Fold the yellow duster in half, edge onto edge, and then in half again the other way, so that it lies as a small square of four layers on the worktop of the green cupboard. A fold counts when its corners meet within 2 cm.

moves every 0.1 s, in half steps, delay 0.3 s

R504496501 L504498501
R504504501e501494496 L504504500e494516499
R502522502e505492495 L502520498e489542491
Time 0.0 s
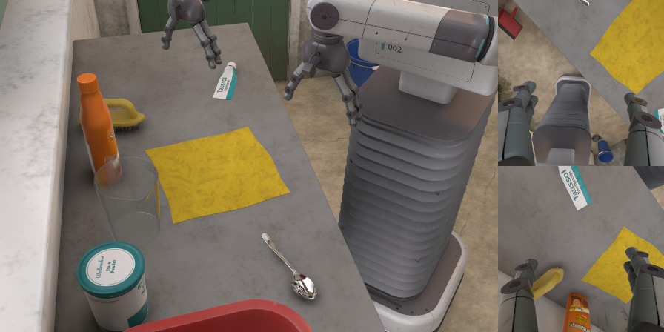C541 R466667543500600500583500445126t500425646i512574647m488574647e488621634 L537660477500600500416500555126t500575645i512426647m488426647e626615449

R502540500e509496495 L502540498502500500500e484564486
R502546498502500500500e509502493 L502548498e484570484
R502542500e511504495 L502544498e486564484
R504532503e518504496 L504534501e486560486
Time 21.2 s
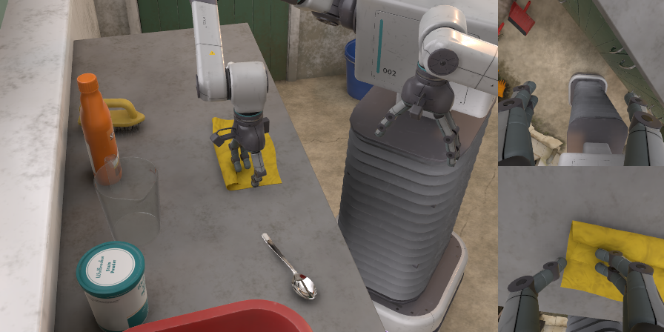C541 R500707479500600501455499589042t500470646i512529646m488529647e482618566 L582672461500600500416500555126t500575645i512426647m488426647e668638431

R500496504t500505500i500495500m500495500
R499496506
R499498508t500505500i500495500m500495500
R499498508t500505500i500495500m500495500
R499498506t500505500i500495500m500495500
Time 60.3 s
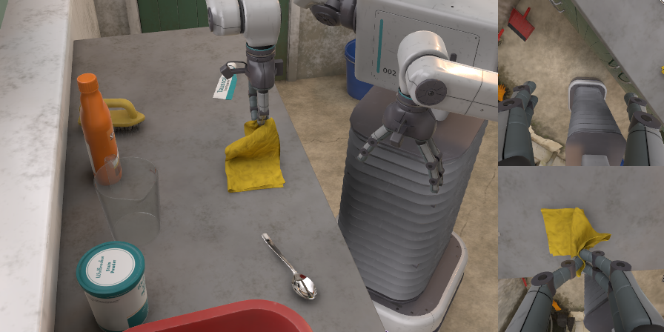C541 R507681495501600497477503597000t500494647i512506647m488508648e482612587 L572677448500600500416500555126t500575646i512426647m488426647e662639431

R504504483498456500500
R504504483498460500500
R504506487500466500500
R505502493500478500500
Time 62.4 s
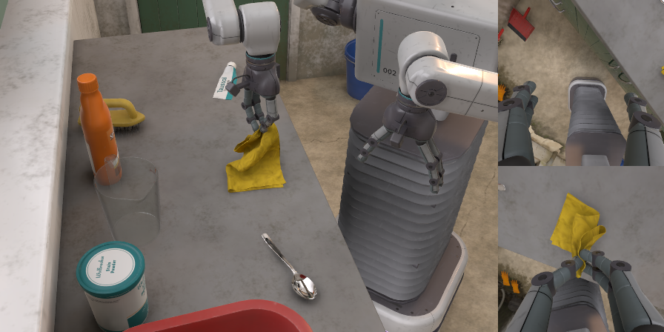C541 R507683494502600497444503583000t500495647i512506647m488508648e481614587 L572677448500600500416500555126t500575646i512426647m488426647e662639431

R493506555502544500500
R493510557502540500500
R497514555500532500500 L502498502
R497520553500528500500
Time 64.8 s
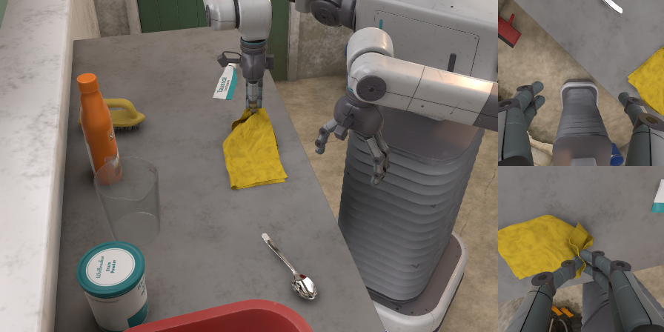C541 R503693525499600497505503600000t500495647i512506647m488508648e479634617 L546679456496600504422494562110t500565646i512438647m488438647e639639435

Re498502496 L441508531507514509500t500497500i500504500m500504500e452512520
L444510533507516509500t500497500i500504500m500504500
L444514533509516509500t500497500i500504500m500504500
L444510535509518511500t500497500i500504500m500504500
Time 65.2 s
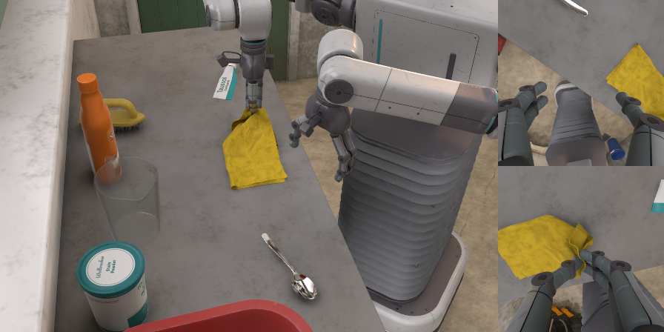C541 R503693524499600497505503600000t500495647i512506647m488508648e479635617 L532681463491599509429487569101t500561646i512443647m488443647e628641439

L444512537509518511500t500497499i500504500m500504500
L446514537511518509500t500496499i500504500m500504500
L446514539511518509500t500496500i500504500m500504500
L449516541511518509500t500496500i500504500m500504500
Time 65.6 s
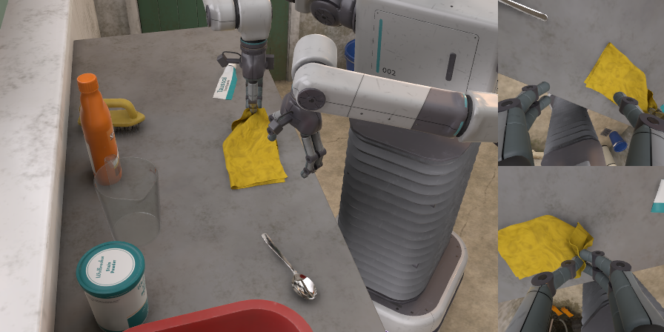C541 R503693524499600497505503600000t500495647i512506647m488508648e479635617 L521684469487598516438479576094t500558646i512447647m488447647e621644442

L451516540511518509500t500496500i500505500m500505500
L451520540511518509500t500496500i500505500m500505500
L453520542511518507500t500496500i500505500m500505500
L453522546511516507500t500496500i500505500m500505500
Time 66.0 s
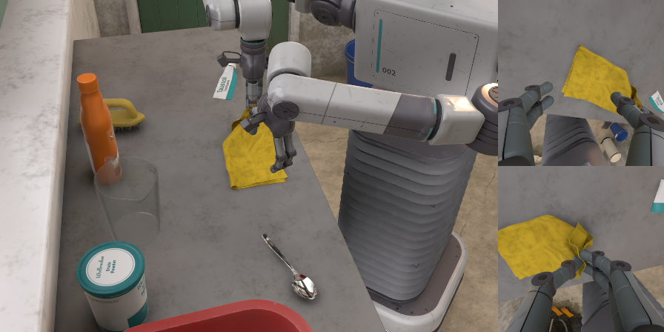C541 R503693525499600497505503600000t500495647i512506647m488508648e479635617 L507688479484595528452468582083t500552646i512452647m488452647e608650450

L455522546509514505500t500496500i500505500m500505500
L465520541506510503500t500496500i500505500m500505500
L474518537504506503500t500496500i500505500m500505500
L489510522t500496500i500505500m500505500
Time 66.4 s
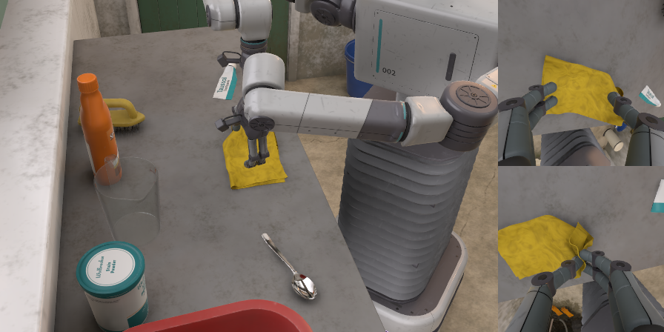C541 R503693525499600497505503600000t500495647i512506647m488508648e479635617 L496694488485592537464460584073t500548646i512458647m488458647e598654460

L499502506t500495500i500505500m500505500
Lt500495500i500505500m500505500
Lt500495500i500505500m500505500
Lt500495500i500505500m500505500
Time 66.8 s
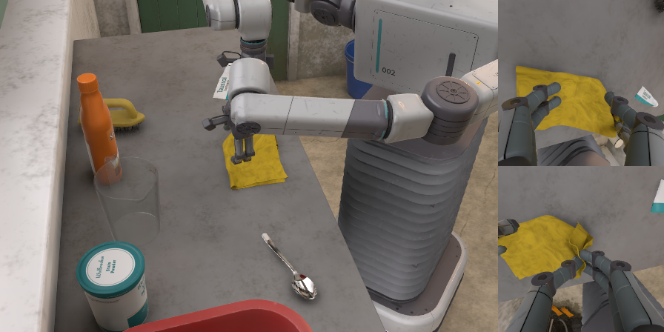C541 R503693525499600497505503600000t500495647i512506647m488508648e479635617 L492697493485591539466458584062t500543646i512464647m488464647e595656465

Lt500495500i500505500m500505500
Lt500495500i500505500m500505500
L504496501t500495500i500505500m500505500
Lt500495500i500506500m500506500
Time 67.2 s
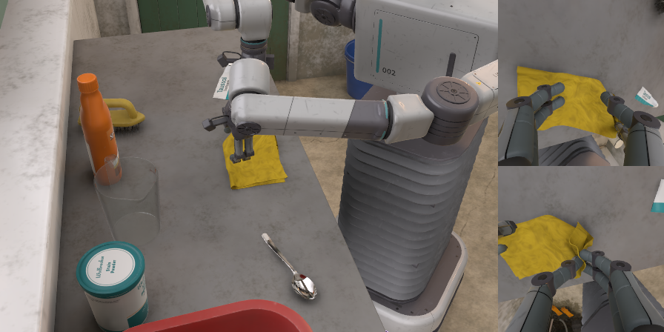C541 R503693525500600497505503600000t500495647i512506647m488508648e479635617 L492697493484591539466458584050t500537646i512469647m488469647e595656465

Lt500495500i500506500m500506500
L504498501t500495500i500506500m500506500
L503500508t500495500i500506500m500506500
L502504514t500495500i500506500m500506500
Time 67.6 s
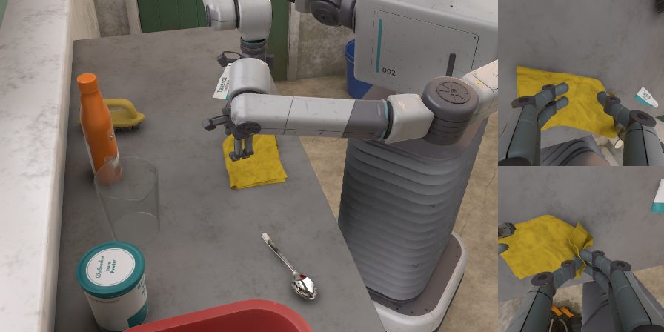C541 R503693525499600497505503600000t500495647i512506647m488508648e479635617 L492696493484591539466458584038t500531646i512476647m488476647e595656465

L500508518t500495500i500506500m500506500
L500512518t500495500i500506500m500506500
L500514518t500495500i500506500m500506500
L502514516t500495500i500506500m500506500
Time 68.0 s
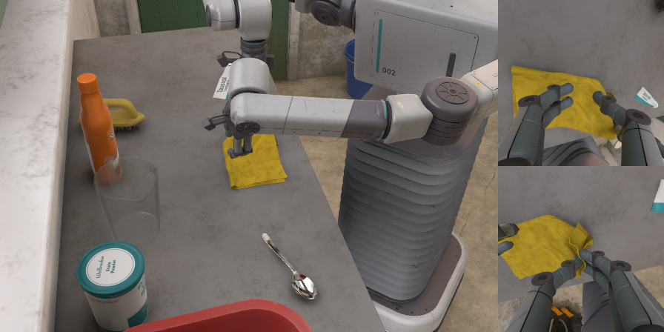C541 R503693525499600497505503600000t500495647i512506647m488508648e479635617 L492698495484591539466458584025t500525646i512483647m488483647e594656466

L502516514t500495500
L501518512t500495500
L501518510t500495500
L503518508t500495500
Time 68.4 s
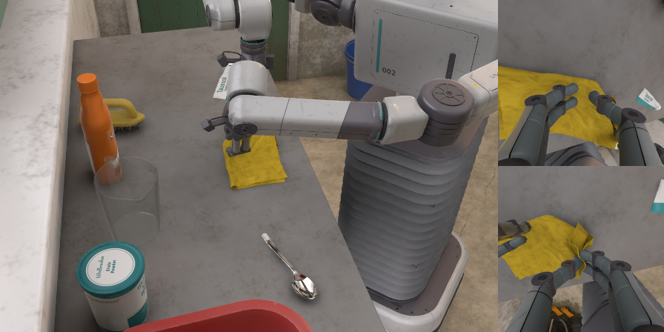C541 R503693525499600497505503600000t500495647i512506647m488508648e479635617 L491702499484591539466458584012t500519646i512489647m488489647e594658467

L503516506t500498499i500501499m500501499
L504514503t500497500i500500499m500500499
L504508501i500499500m500499500
L504502501
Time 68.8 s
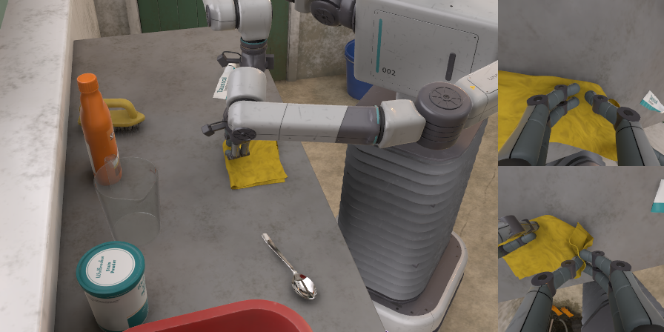C541 R503693525499600497505503600000t500495647i512506647m488508648e479635617 L491706500484591539466458584005t500513645i512491647m488491647e593660467

hold
hold
hold
R504486500
R504474498
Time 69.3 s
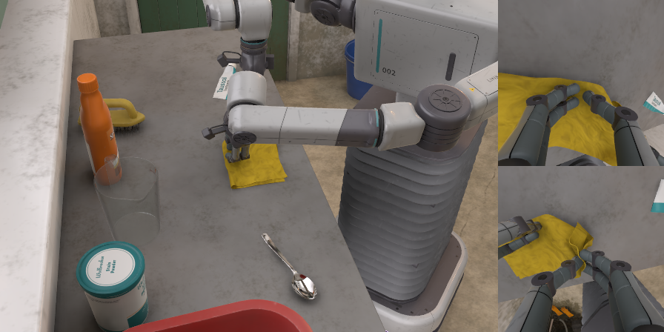C541 R503693525499600497505503600000t500495647i512506647m488508648e479635617 L491708501484591539466458584004t500511646i512490646m488490646e594661467

R505468493500498500500
R509470489500496500500
R510472483500494500500
R509474479500494500500
R509478479
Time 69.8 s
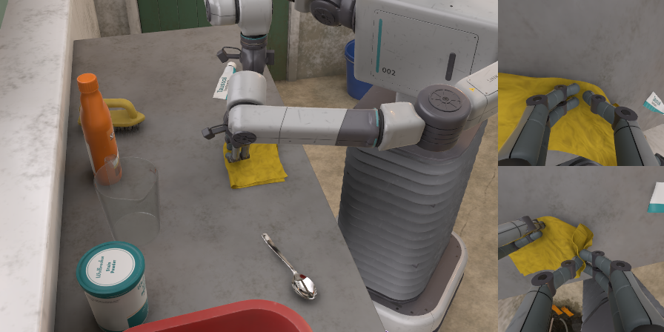C541 R504688523500600497505503600000t500494647i512506647m488508648e479631615 L491708501484591539466458584004t500511646i512490646m488490646e594661467

R510482481500498500500
R506488487
hold
R504496501
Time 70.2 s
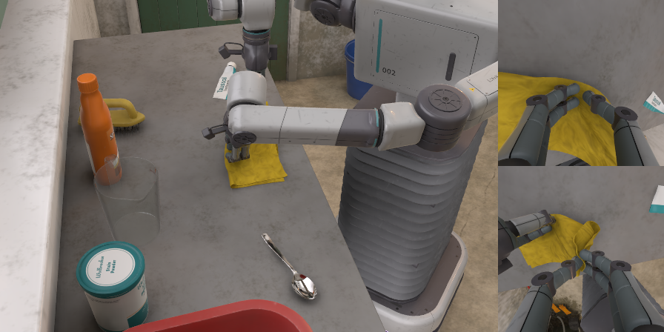C541 R505684519500600497501503600000t500494647i512506647m488508648e480625610 L491708501484591539466458584004t500511646i512490646m488490646e594661467

hold
hold
hold
hold
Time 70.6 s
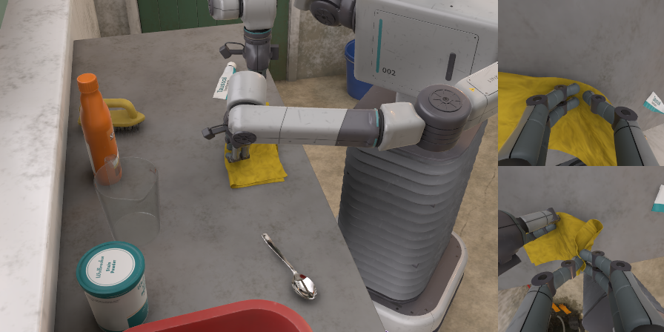C541 R505683518500600497501503600000t500495647i512506647m488508648e480624610 L491708501484591539466458584004t500511646i512490646m488490646e594661467

R504498500
hold
Lm500499501
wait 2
R503508492500496500500
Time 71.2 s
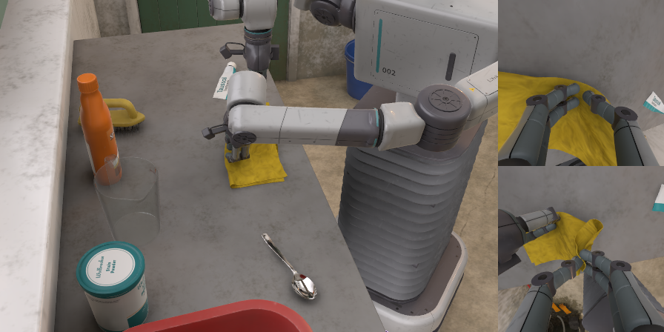C541 R506683518500600497501503600000t500495647i512506647m488508648e480624610 L491708501484591539466458584004t500511646i512490646m488490647e594661467

R502518482500492500500
R501514480500492500500 L504492498
R504506481500494500500 L505488491m500499500
R506502483500494500500 L507482479
R506500483498494500500 L512480464
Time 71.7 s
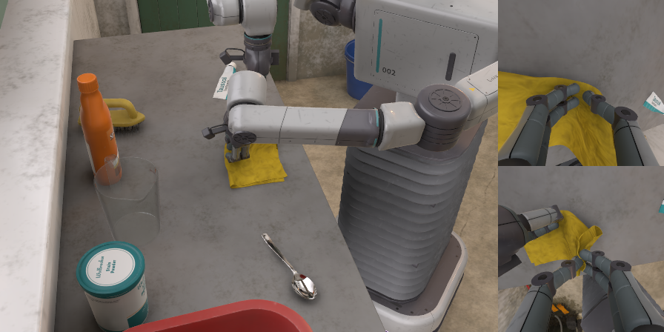C541 R506686515500600497497503600000t500495647i512506647m488508648e480622606 L491707500484591539466458584004t500511646i512490647m488490647e594661467

R504500483498494500500 L515474446m500500499
R504500483500494500500 L522468431
R506502483500494500500 L527464422
R506502483500494502500 L531464422
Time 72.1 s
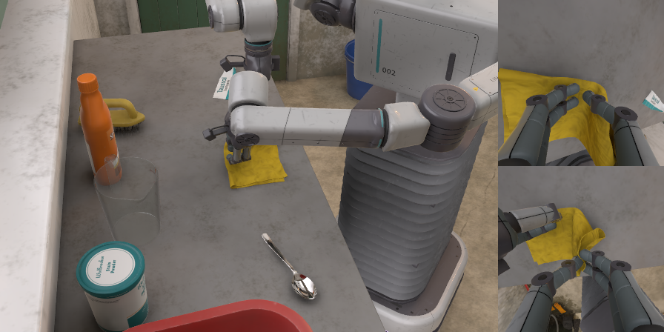C541 R506687511500600497492503600000t500495647i512506647m488508648e480620603 L492704493484591539466458584004t500511646i512490647m488490647e595659464

R506502485500494502500 L535464425
R506502485498494500500 L539464425
R506502485498494500500 L543466428
R504502485500492500500 L546468430
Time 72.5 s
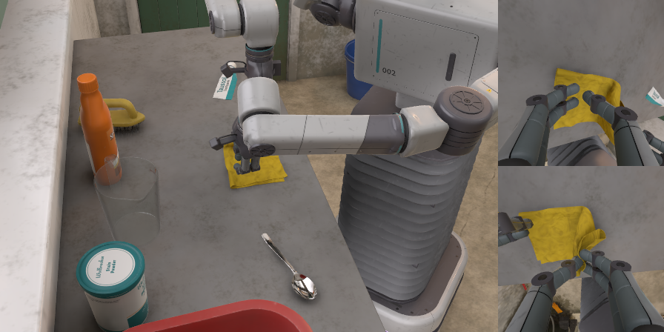C541 R507688507500600498488502599000t500495647i512506647m488508648e480617598 L498697476484591539466458584004t500511646i512490647m488490646e601656457

R506502485500492500500 L552466429
R506502485500492500500 L554468435
R506502485500492500500 L561468438
R504502485500494500500 L564472444
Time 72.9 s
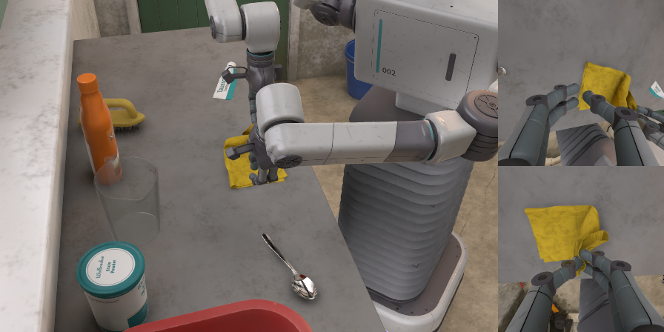C541 R507689504500600497483503598000t500495647i512506647m488508648e480616595 L507690461484591539466458584004t500511646i512490647m488490646e609654450

R503500492 L568472449
R504498498 L571472453
L563478468
L550484478
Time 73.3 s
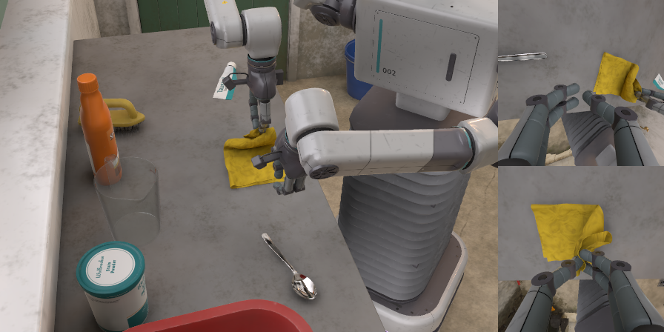C541 R508690501501600497478503598000t500495647i512506647m488508648e480615591 L520684448484591539466458584004t500511646i512490647m488490646e621652441

L529490490
hold
hold
hold
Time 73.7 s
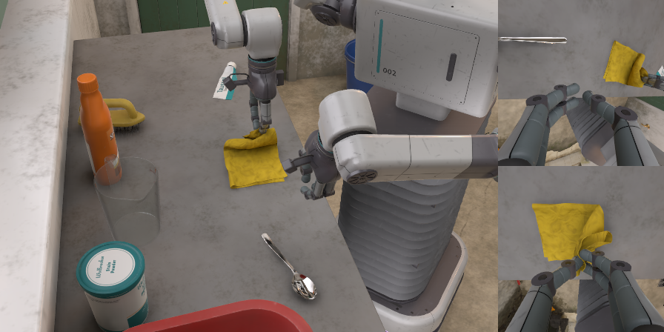C541 R508690501501600497478503598000t500495647i512506647m488508648e480615591 L530681443484591539466458584004t500511646i512490647m488490646e629652437

hold
hold
R507492493500488500500
R512488484500476500500e499500476
R514488480500472500500e498500470
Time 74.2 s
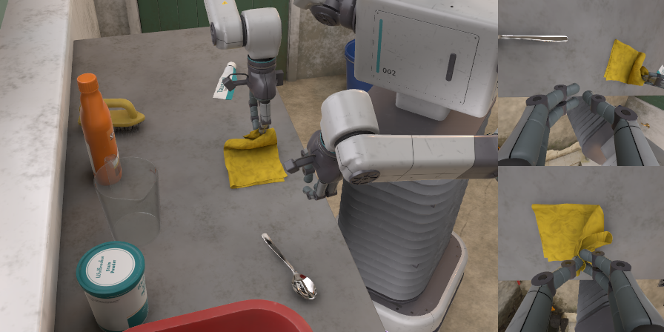C541 R508691501501600497478503598000t500495647i512506647m488508648e480615591 L530681443484591539466458584004t500511646i512490647m488490646e629652437

R514492480500472500500
R514496480500472500500
R512502480500472500500
R511504478500470500500
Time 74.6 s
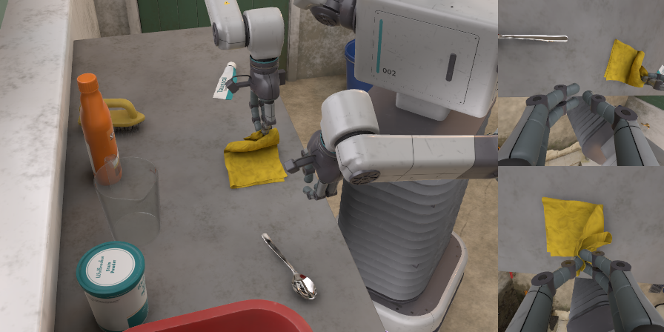C541 R510689497501600497463503593000t500495647i512506647m488508648e480615587 L530681443484591539466458584004t500511646i512490647m488490646e629651437

R510504481498474500500
R507502489498484500500
hold
hold
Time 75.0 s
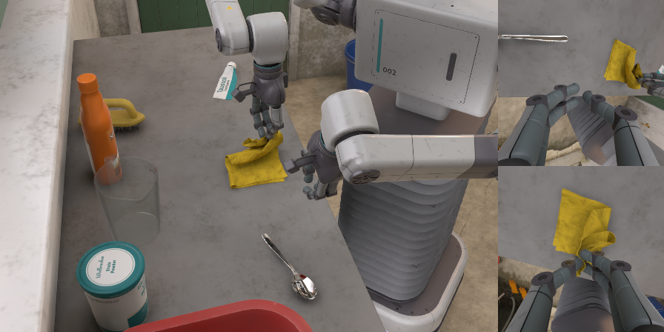C541 R512690493502600498444503583000t500495647i512506647m488508648e481614582 L530681443484591539466458584004t500511646i512490647m488490646e629652437

hold
hold
hold
R498490516500510502500
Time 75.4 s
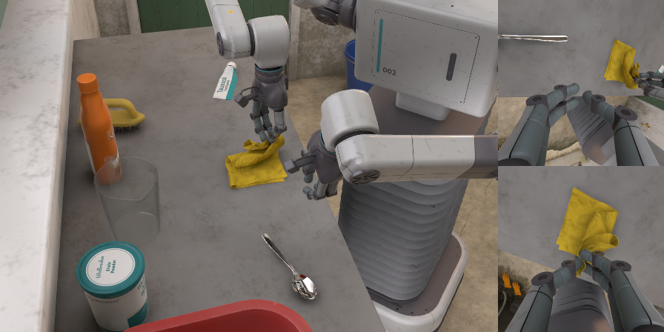C541 R512690492502600497440503580000t500495647i512506647m488508648e481614581 L530681443484591539466458584004t500511646i512490647m488490646e629652437

R494484531500522502500
R491482541500528500500
R491482543500528500500
R492484545500530500500e495516543
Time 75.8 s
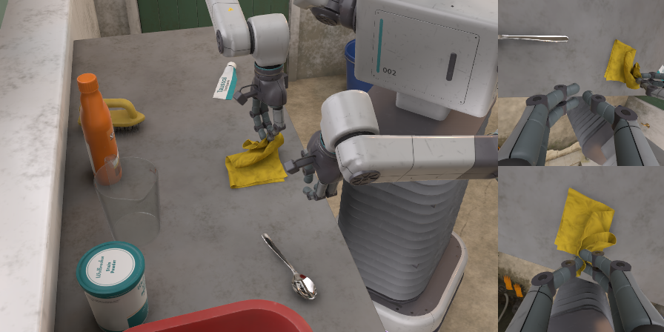C541 R511689495501600497446503584000t500495647i512506647m488508648e481614585 L530681442484591539466458584004t500511646i512490647m488490646e629652437

R491486543500532500500
R489492544502534500500
R489494544502532500500
R494500545500532500500
